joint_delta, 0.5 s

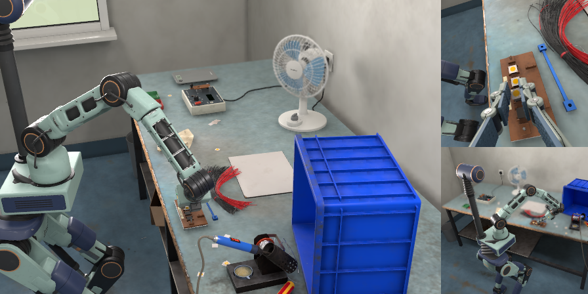R joints 22 52 -15 84 41 87 24, 475 -103 821, -15 71 -69, 98 21 0, 17. Torso joints 263. Base. Camera 529 -1643 1831, 3 88 -47, 100 -5 -3

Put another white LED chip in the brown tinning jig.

R499501500499500497501498 B500500500
